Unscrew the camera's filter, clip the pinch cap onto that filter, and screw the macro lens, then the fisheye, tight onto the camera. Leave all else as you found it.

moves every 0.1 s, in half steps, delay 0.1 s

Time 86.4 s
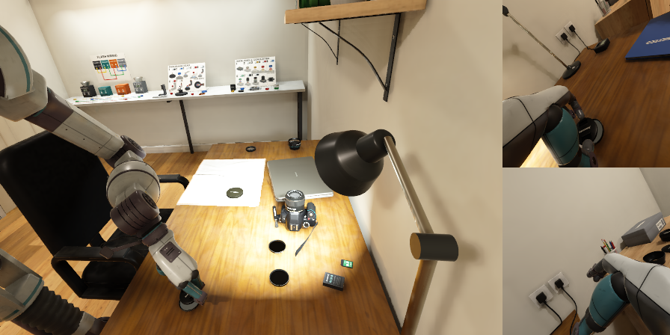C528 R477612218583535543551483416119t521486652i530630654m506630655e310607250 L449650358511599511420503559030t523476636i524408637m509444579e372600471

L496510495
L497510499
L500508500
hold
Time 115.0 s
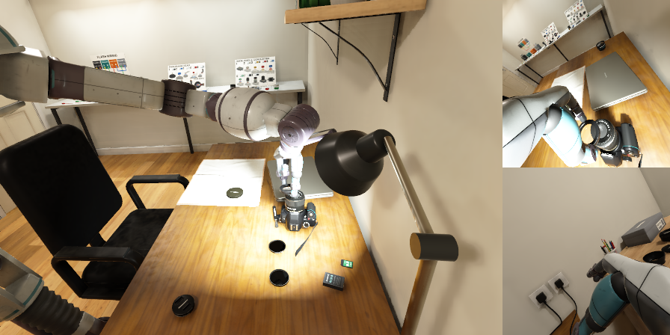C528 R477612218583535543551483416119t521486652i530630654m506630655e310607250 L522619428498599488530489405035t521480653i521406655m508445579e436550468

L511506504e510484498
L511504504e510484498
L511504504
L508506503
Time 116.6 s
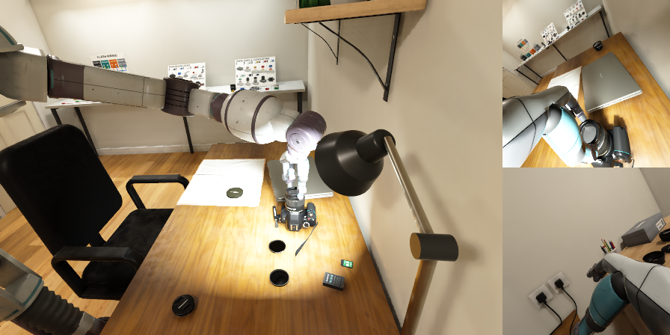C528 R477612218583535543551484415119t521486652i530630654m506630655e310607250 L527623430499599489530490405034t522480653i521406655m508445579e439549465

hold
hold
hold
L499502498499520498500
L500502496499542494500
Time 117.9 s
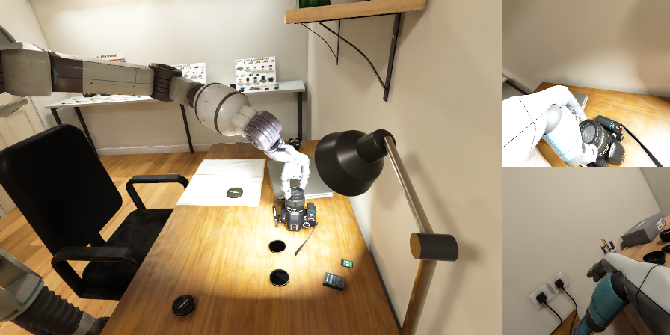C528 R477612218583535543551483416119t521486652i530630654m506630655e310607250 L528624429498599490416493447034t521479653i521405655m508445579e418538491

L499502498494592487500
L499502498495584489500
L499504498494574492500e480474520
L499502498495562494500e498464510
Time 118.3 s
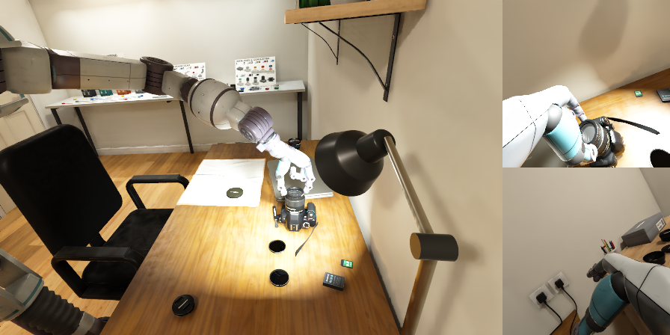C528 R477612218583535543551483416119t521486652i530630654m506630655e310607250 L527623429498599490400499504034t520479653i521405655m508445579e411533497

L501504497495552494500
L501504497498548495500
L500504500498546495500
L500502500498546495500t503491499
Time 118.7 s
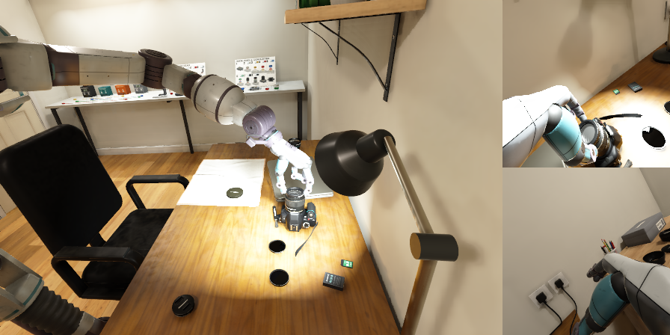C528 R477612218583535543551483415119t521486652i530630654m506630655e310607250 L527623429499599490408503539034t521480653i521406655m508445579e412529498

L501504497496548495500
L502502495498548496500e501548488
L500502496498550496500e499570483
L499502498498560495500
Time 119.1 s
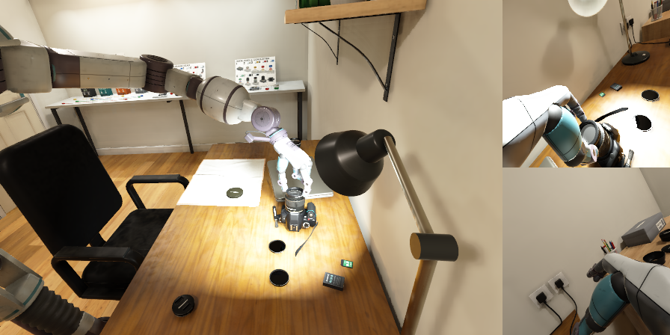C528 R477612218583535543551484416119t521486652i530630654m506630655e310607250 L527623429499599490426506567035t522481653i522407655m508445579e412537496

L500502500497568493500
L501502497497578493500
L501502497499590492500
L500502496499598492500
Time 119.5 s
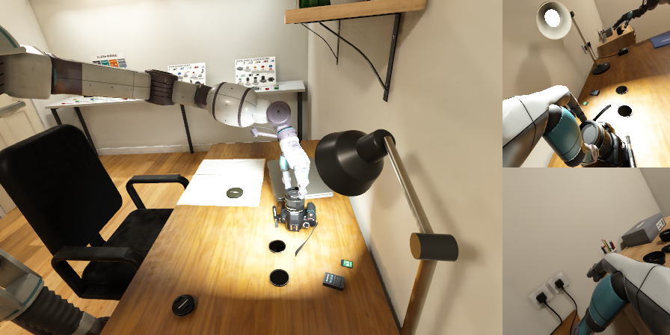C528 R477612218583535543551483415119t521486652i530630654m506630655e310607251 L527624429500599489472511595035t522481653i522407655m508445579e419546487

L500502496499600492500e592504412
L500502496500600491500
L499500498500600491500
L499500498501592493500e581482404
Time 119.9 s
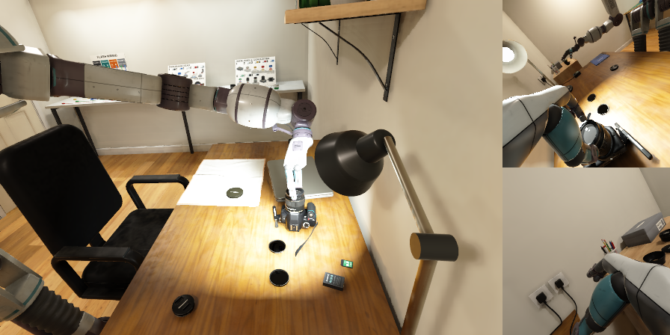C528 R477612218583535543551483415119t521486652i530630654m506630655e310607251 L527624429501599488541511591035t523481653i522407654m508445579e436546470

L499500498502576495500
L501498497504552498500
L500500500504526500500t499489499
L500500500503508501500
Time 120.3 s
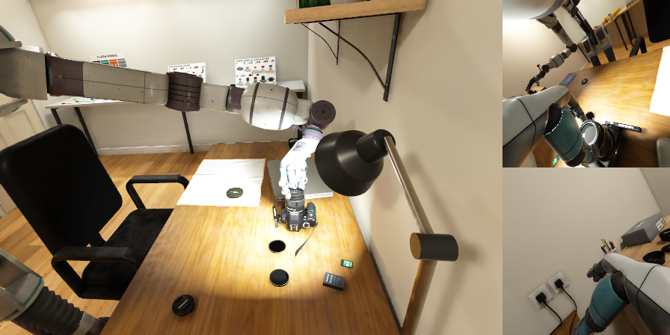C528 R477612217583535543551484415119t521486652i530630654m506630655e310607250 L527623429499599488572509568035t523481653i522407655m508445579e445544459

hold
hold
hold
L501500497
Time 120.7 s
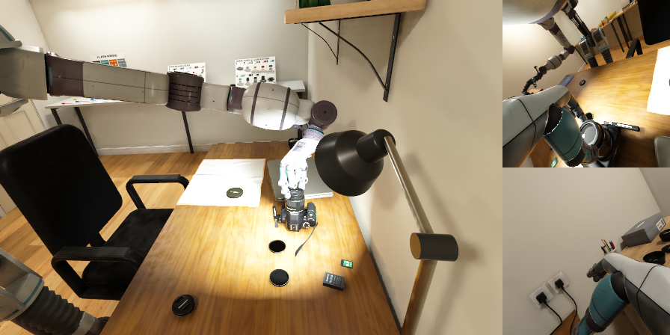C528 R477612218583535543551483416119t521486652i530630654m506630655e310607250 L527624429499599489573509568035t523481653i522407655m508445579e445544459

L501498497
L500496500
L500494500
hold
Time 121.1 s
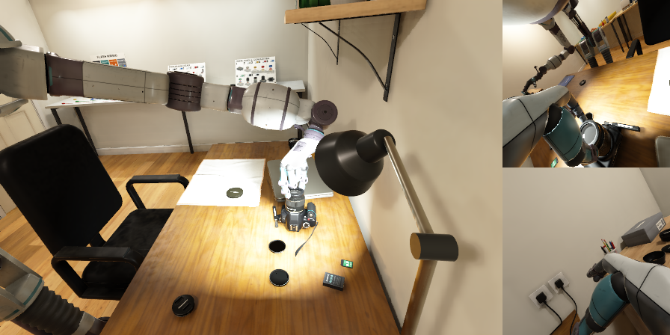C528 R477612218583535543551483416119t521486652i530630654m506630655e310607250 L527623429499599489573509568035t523481653i522407655m508445579e445543459

hold
hold
L500498500
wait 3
Lt499493499i500505499
Lt500499500i500501500
L498498501t500501500i500499500
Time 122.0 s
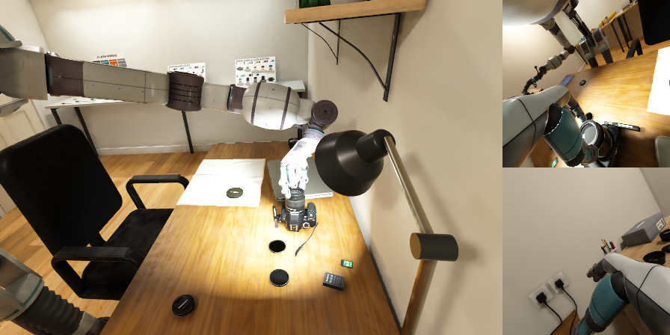C528 R477612218583535543551483416119t521486652i530630654m506630655e310607250 L527623429499599489573509568035t522481653i521406655m508445579e445543458

hold
Lt500501500i500499500
Li500499500
Lt500504500i500496500
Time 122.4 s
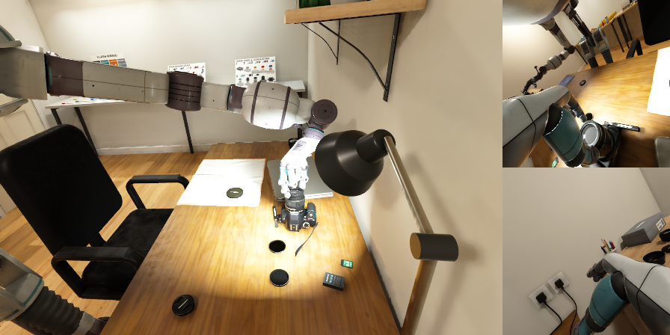C528 R477612218583535543551483416119t521486652i530630654m506630655e310607250 L527623429499599489573509568038t522484653i521405655m508445579e445543459

Lt500504500i500494500m500501506
Lt499503500m500500507
Lt499500500m500499509
Lt499498500m500500507
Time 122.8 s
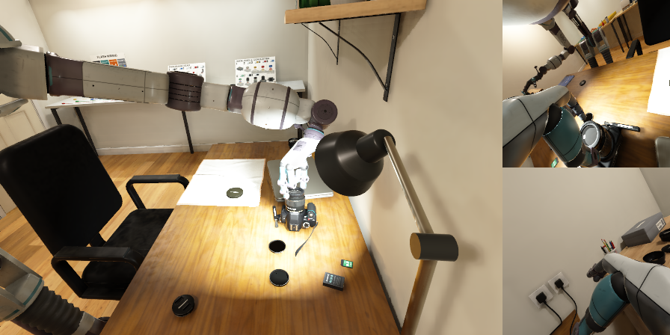C528 R477612218583535543551483416119t521486652i530630654m506630655e310607250 L527623429499599489573509568045t522488653i521399655m508445586e445543459

L500502500m500501506
Lm500501504
hold
L502502499501492502500
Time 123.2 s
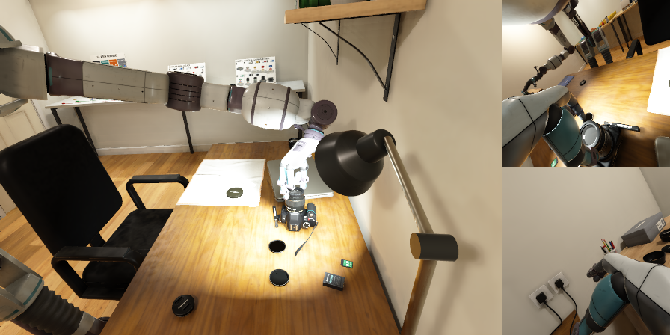C528 R477612218583535543551483416119t521486652i530630654m506630655e310607250 L527623429499599489573509568043t521486653i521399655m508446592e445543459

L501504497501472502500
L498508496502448504500
L498504501501420508500e437516579
L499500503501400511500
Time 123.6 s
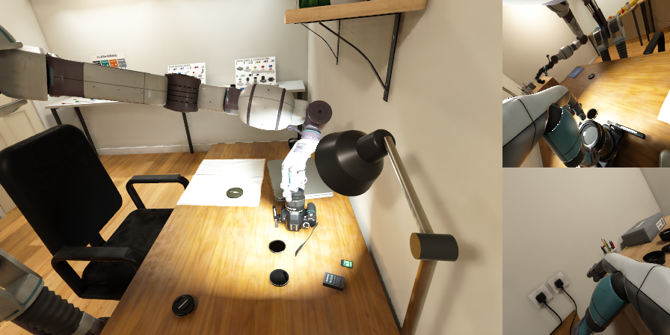C528 R477612217583535543551484416119t521486652i530630654m506630655e310607250 L527624428498600490546509589043t521486653i521399655m508446593e439546467

L499498503500392509500e403510606
L498498501499392507500t501498500
L498496501499396507500e405490590
L498498501497402508500e423472577
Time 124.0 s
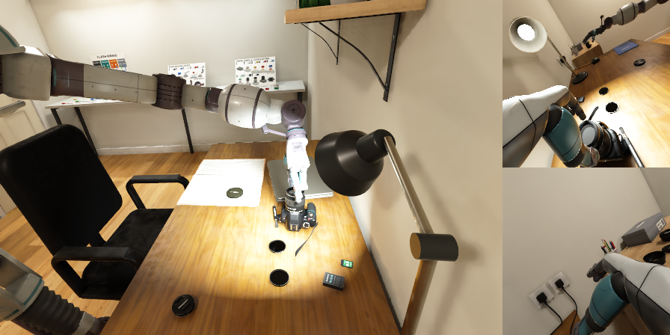C528 R477612218583535543551483416119t521486652i530630654m506630655e310607250 L527625429497600491472508596042t521485653i521399655m508446593e421546486

L500496500497418503500t500500499e446452560
L498500501497432503500t500501500e468434545
L500500500499438503500t500501500e491414533
L499502503500444504500e505408522
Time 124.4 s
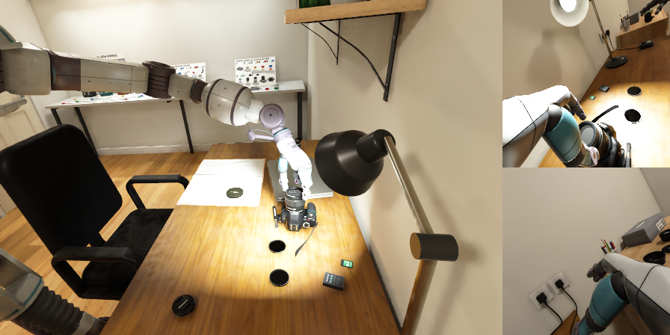C528 R477612218583535543551483416119t521486652i530630654m506630655e310607250 L527624429498599490428506569043t522486653i521399655m508446593e414533495

L498500501499452503500e513414509
L499496503501460502500e516424501
L498498501502464504500
L498502501502464504500
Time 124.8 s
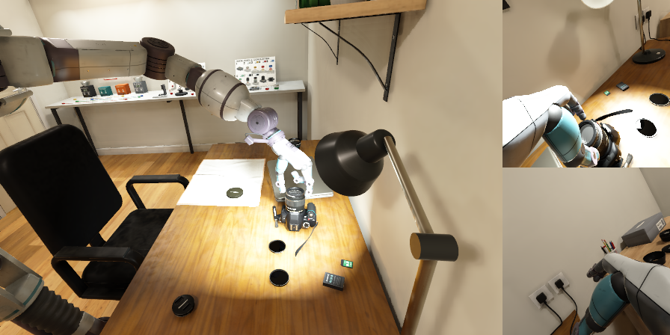C528 R477612218583535543551483415119t521486652i530630654m506630655e310607250 L527624429498599489410503544043t522486653i521399655m508446593e417518496

L500500500502462504500e505478498
L500498500500458504500
L500500500501452506500
L501500502502448505500
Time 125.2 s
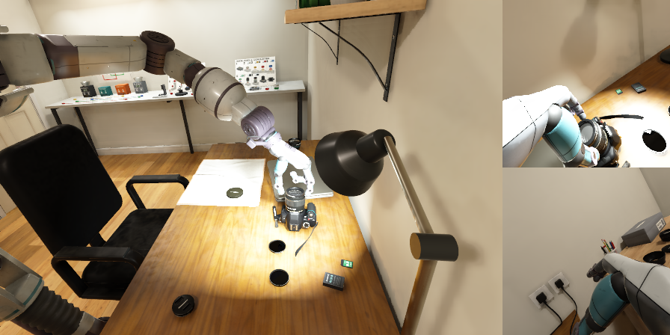C528 R477612218583535543551484416119t521486652i530630654m506630655e310607250 L527624429498599488401500516043t522486653i521399655m508446593e417518496

L503498501502446504500
L500498500502432505500e512526488
L500500500502412510500
L501498497502400510500e551522457
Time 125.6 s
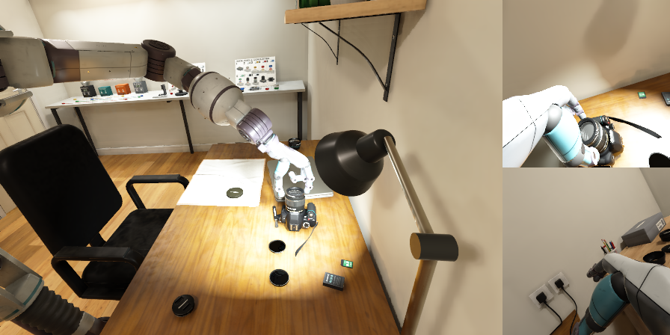C528 R477612218583535543551483416119t521486652i530630654m506630655e310607250 L527624429499599488405495468043t522486653i521399655m508446593e419523494

L500502500503394512500
L500500500506392513500e572522432
L499502498505392515500
L498500496505392515500e573526419
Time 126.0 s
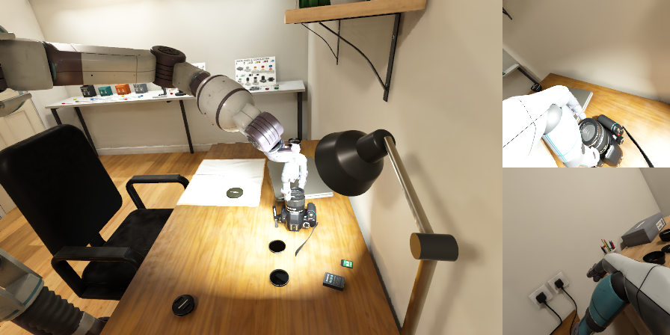C528 R477612218583535543551483415119t521486652i530630654m506630655e310607251 L527624429501599487453489412043t522486653i521399655m508446593e431529483

L497502497505392515500
L498500496504404514500e556526424
L497502497502420514500
L499498498502446510500
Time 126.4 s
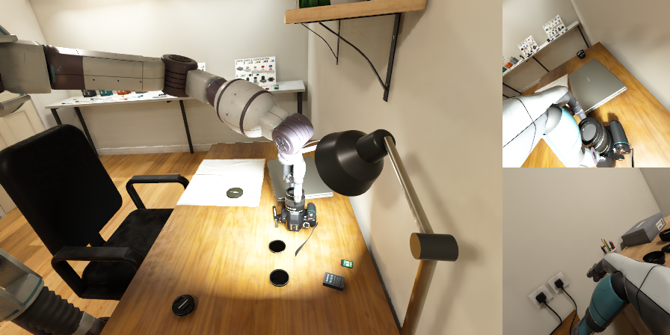C528 R477612218583535543551484415119t521486652i530630654m506630655e310607251 L527624429501599488520488403043t522486653i521399655m508446593e441534469

hold
hold
L498500501501500502500
Lt500499500
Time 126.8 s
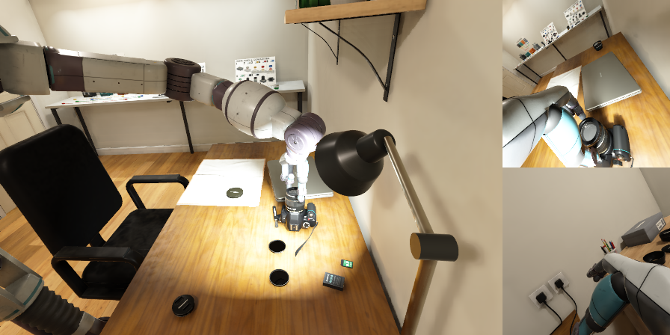C528 R477612218583535543551483416119t521486652i530630654m506630655e310607250 L527624429500599489530490405043t522486653i521399655m508446593e443535466

L500500500t500496500i500504500
L503500501500502500500t500492500i500507500
L503500501499504498500t500490500i501510500
L501500502t499500500i500501500
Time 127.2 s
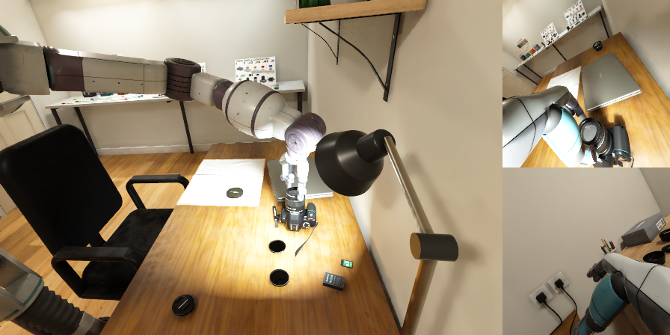C528 R477612218583535543551483416119t521486652i530630654m506630655e310607250 L527624429500599489529490405034t522480653i521404655m508446593e443535466

L500498500500504500500t500499500i500503500m500500498
L500500500500504500500t501495499i501507499m500501496
L502500499500504500500t501493499i501508499
L500500500500504500500t500490499i501511499m500500496
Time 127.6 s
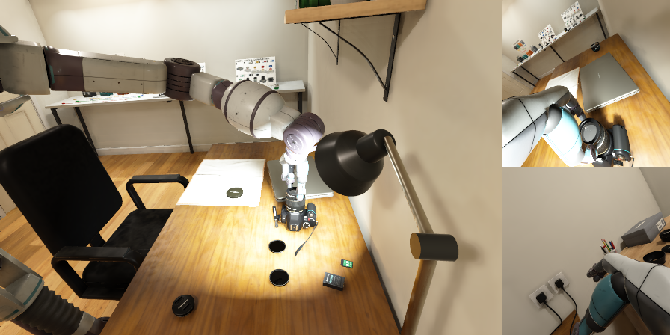C528 R477612218583535543551483416119t521486652i530630654m506630655e310607250 L527624429500599489527490404033t522480653i522405655m508447589e442535467

L500500500499514498500i501510499m500500496
L500502500500532496500m500500496
L500502500499556494500m500500496e478478539
L500502500499580492500t501491499m500500496
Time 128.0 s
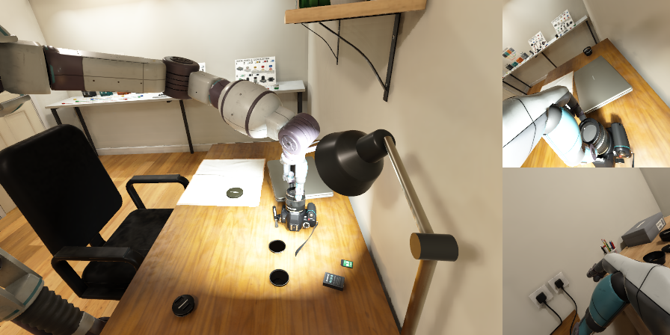C528 R477612218583535543551483416119t521486652i530630654m506630655e310607250 L527624429499599489505489401033t521479653i521405655m508447584e440533471

L500502500498594490500e451468566
L500502500499598487500m500499497
L500502500499598487500e439474569
L499502498497598488500
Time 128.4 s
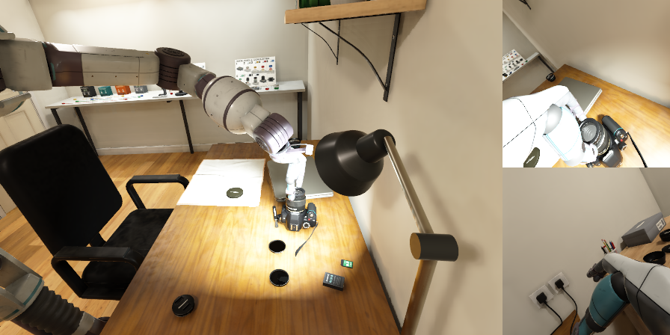C528 R477612218583535543551483416119t521486652i530630654m506630655e310607250 L527624430499600490441491420033t521478653i521405655m508446580e430527484

L501500497497598488500m500499498e436478562
L499500498495598489500
L499500498495594489500e451478542
L499502498496586491500
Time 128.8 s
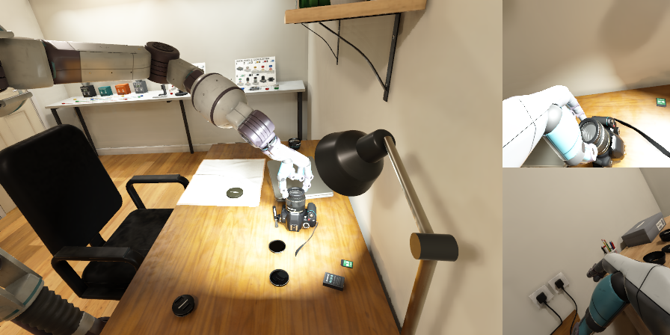C528 R477612218583535543551483416119t521486652i530630654m506630655e310607250 L527624429498600490403496476033t521478653i521405655m508445578e419523494

L501502497496578491500e483468516
L502502499495558494500
L502502499496542495500
L499502498497534497500e516462491
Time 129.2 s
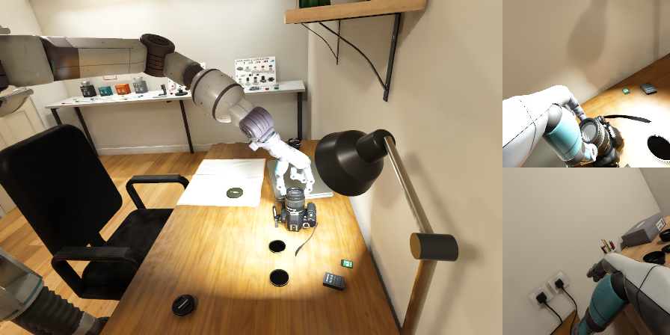C528 R477612218583535543551483416119t521486652i530630654m506630655e310607250 L527624429499599490402501520033t521479653i521405655m508445578e417517496

L499500498498532496500
L501500497499532498500t503491499
L500502500499532498500e504508498
L502502499499534498500e486546508
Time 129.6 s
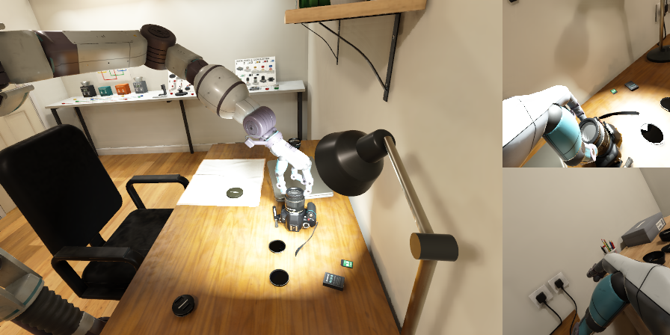C528 R477612218583535543551484415119t521486652i530630654m506630655e310607250 L527624429499599490408503539033t521479653i521405655m508445578e420512494

L500502500498536496500e475574512
L499500498498538496500e473580508
L499500498498538496500e477578502
L499502498498538496500e485574496
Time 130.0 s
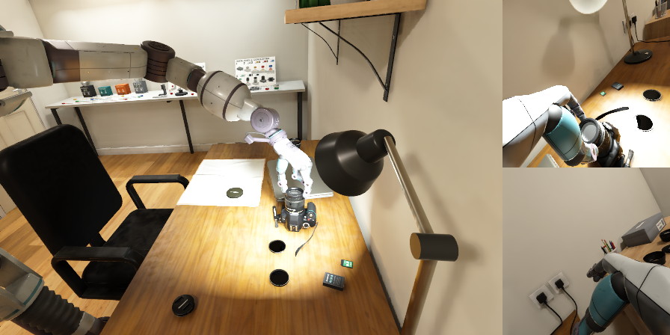C528 R477612218583535543551483416119t521486652i530630654m506630655e310607250 L528624429499599490423506563033t522479653i521405655m508445578e416527496

L499500498498548495500e493582484
L499500498499564494500e506590469
L500500500499576492500
L500502500499586492500
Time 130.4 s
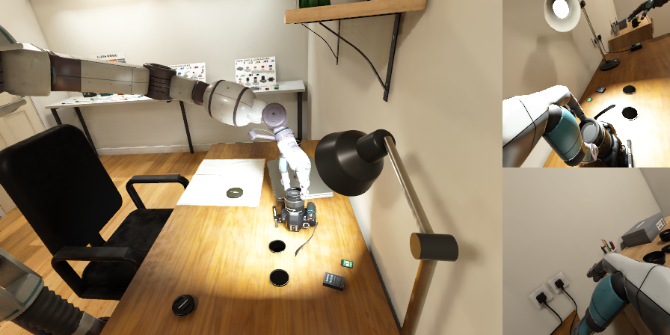C528 R477612218583535543551483416119t521486652i530630654m506630655e310607250 L527624429500599489456509589033t522479653i521406655m508445578e417543490

L502500499500594491500
L501500497500598491500e589506416
L499498498501600493500
L499498498503600492500
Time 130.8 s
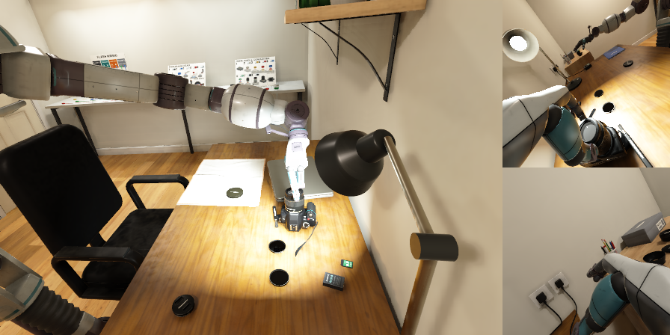C528 R477612218583535543551483415119t521486652i530630654m506630655e310607251 L527625429501599488522512597034t522479653i521406655m508445578e432546475

L499498498503594492500e584476405
L500498500504580494500
L501496502505560496500
L499498503506534499500t499490499i501508499
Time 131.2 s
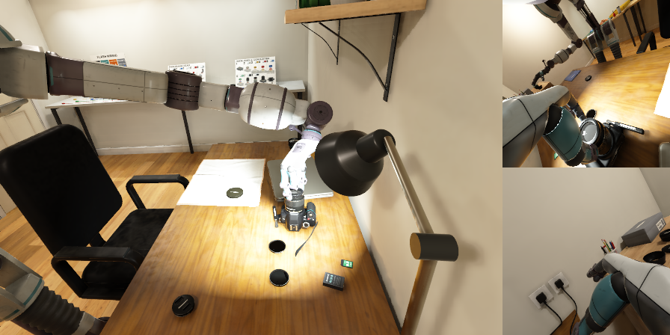C528 R477612218583535543551484415119t521486652i530630654m506630655e310607251 L527625428500599487571509570034t523480653i521406655m508445578e445543460

hold
hold
hold
hold
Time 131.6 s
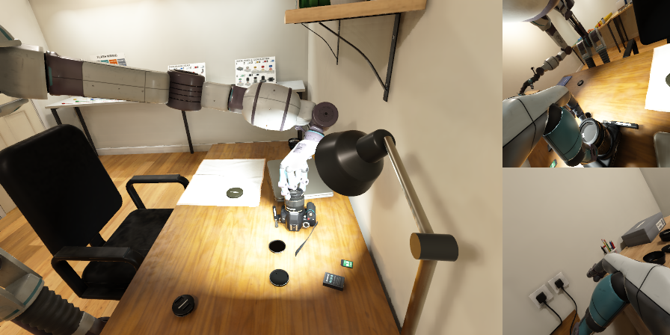C528 R477612218583535543551483415119t521486652i530630654m506630655e310607250 L527625429499599489575508566034t522480653i521406655m508445578e446542458

hold
L501494502
hold
hold
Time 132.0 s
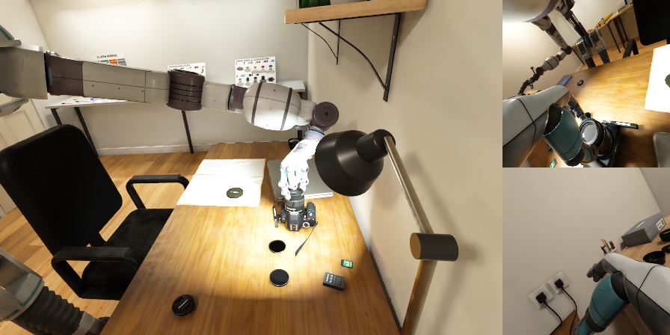C528 R477612218583535543551483416119t521486652i530630654m506630655e310607250 L527624429499599490575508566034t522480653i521406655m508445578e446542458

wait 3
Lt501491499i501507499
Lt500496500i500503500
Lt500501500i500499500
hold
